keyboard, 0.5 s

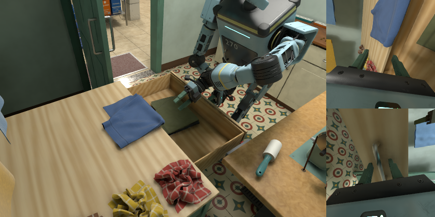R 327 910 1052, -81 21 -55, -18 -98 -12, 44. L 108 706 802, -74 46 -49, 38 89 26, 66. Base. Camera 974, 3 68 74, 100 -4 0

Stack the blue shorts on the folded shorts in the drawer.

R> d29 r8 w20
